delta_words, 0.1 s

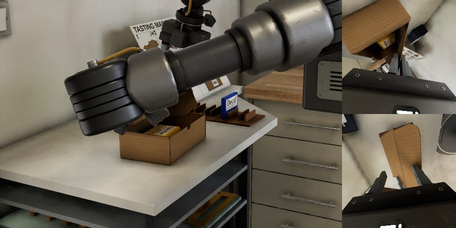R 3 293 1370, -26 96 12, 86 29 -42, 70. L -62 366 1318, 2 44 90, -61 -71 36, 7. Camera 1403, -1 28 96, 100 3 0

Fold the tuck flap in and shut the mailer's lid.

R right 1 down 22 tipaway 0 open 1 L up 2 away 1 tipright 1 close 7
